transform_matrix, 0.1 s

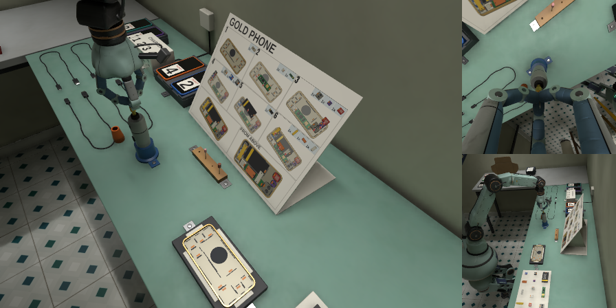R 531 1 169, 0 1 -100, -99 17 0, 0, tips 0 -6 131, 7 3 132, -7 3 132. Base. Camera 123 -350 561, 64 19 -75, 29 -96 1
matrix: -0.171 -0.985 -0.002 0.531 -0.985 0.171 0.009 0.001 -0.009 0.003 -1.000 0.169; gripper: 0.000; thumb: 0.000 -0.006 0.131; index: 0.007 0.003 0.132; middle: -0.007 0.003 0.132
base: 0.000 0.000 0.000

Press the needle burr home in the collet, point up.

matrix: -0.171 -0.985 -0.002 0.531 -0.985 0.171 0.010 0.002 -0.009 0.003 -1.000 0.169; gripper: 0.012; thumb: 0.000 -0.014 0.131; index: 0.013 0.007 0.132; middle: -0.014 0.008 0.132
